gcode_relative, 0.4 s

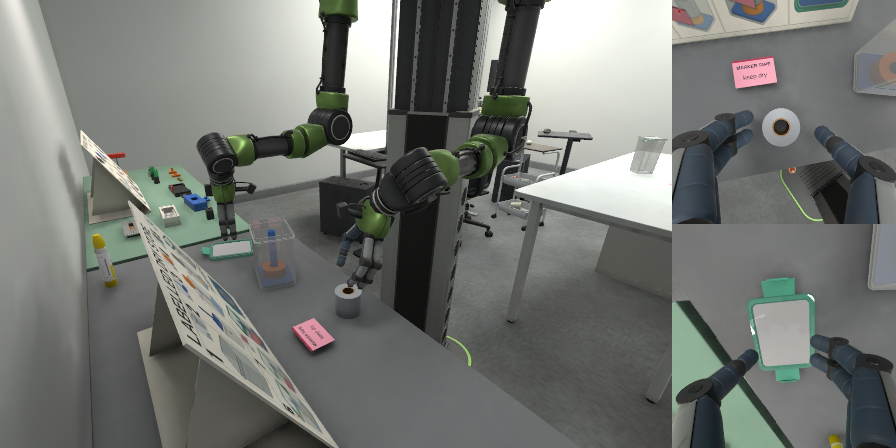R 386 -394 69, 0 0 -100, 68 73 0, 56, tips 0 -37 145, 12 37 147, -12 36 147. L 455 24 98, 33 -27 -90, -63 -77 0, 67, tips 0 43 146, 12 -41 147, -12 -41 147. Base. Camera 989 316 457, -79 -48 -39, -51 86 -1

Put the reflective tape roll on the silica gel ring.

T1 G91 G1 X0.0 Y0.0 Z0.0 A0.0 B0.0 C0.0 S56.7
T2 G91 G1 X1.1 Y0.7 Z-39.2 A0.5 B0.2 C0.0 S67.2
